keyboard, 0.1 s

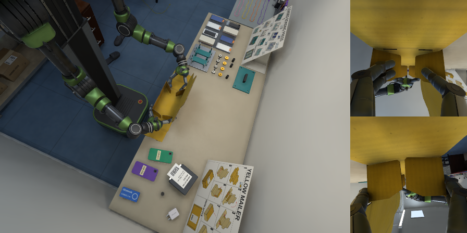R -5 981 404, 36 44 82, -91 -1 41, 126, tips 0 -88 138, 12 73 146, -12 75 145. L 81 988 588, -32 57 -75, 90 -6 -43, 53, tips 0 35 145, 12 -36 146, -12 -35 146. Base. Camera 1887, 7 93 36, 100 -8 0

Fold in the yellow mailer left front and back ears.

L> a3 f1 s8 z4
